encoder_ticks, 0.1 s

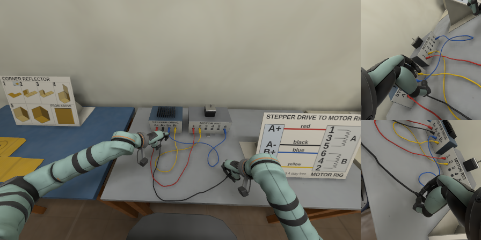R joints 1 26 -14 136 68 -119 42, 314 -192 56, -14 -10 -98, 84 51 -17, 1, tips 15 28 90, 15 47 91, 6 37 56. L joints 31 51 -43 125 49 -59 45, 430 96 113, 22 -20 -95, -72 63 -30, 14, tips 14 -21 90, 14 -58 92, 5 -36 62. Torso joints 317. Base. Camera 104 3 599, 70 3 -71, 4 -100 0
2061,2339,1886,3598,2816,692,2531,1,15,28,90,15,47,91,6,37,56,2400,2625,1555,3468,2602,1381,2563,14,14,-21,90,14,-58,92,5,-36,62,317,0,0,2048

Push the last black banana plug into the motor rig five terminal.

2174,2377,1878,3539,2985,592,2569,0,16,37,86,18,39,87,6,37,55,2400,2626,1555,3469,2603,1381,2563,13,14,-21,90,15,-58,91,5,-36,62,317,0,0,2048
